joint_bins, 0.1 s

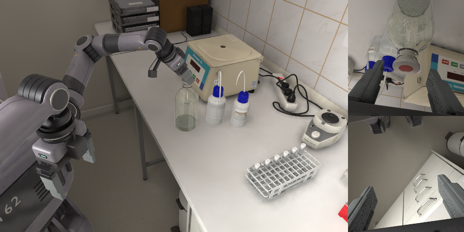R joints 138 1 -87 84 -42 97 -93, 275 47 315, 0 0 -100, 0 100 0, 94. L joints 47 114 -28 106 -96 86 -127, 327 619 252, 34 45 -83, -79 61 1, 66. Torso joints 370. Camera 611 -214 778, -28 72 -64, 93 37 0

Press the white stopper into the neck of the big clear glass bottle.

128 128 128 128 128 128 128 255 129 133 136 131 135 136 128 179 128
